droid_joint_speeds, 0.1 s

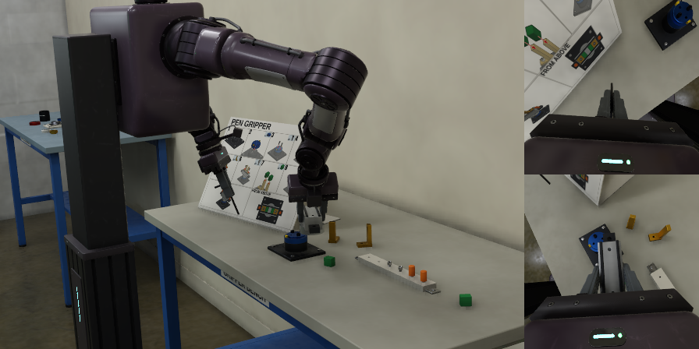R joints 70 67 -109 125 -29 -17 -114, 366 -118 117, 23 48 -85, 90 -44 0, 40. L joints 84 84 -125 133 -35 -25 -100, 321 234 110, 25 -23 -94, -65 -76 1, 5. Torso joints 830. Base. Camera -551 -1636 621, 45 86 -22, 88 -47 -5

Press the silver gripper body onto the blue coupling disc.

[0.31, -0.81, -0.05, -0.40, -0.34, 0.44, -0.16, 1.00, 0.00, 0.01, 0.00, 0.01, -0.01, 0.00, 0.00, 1.00, -0.002, 0.000, 0.000, 0.00]
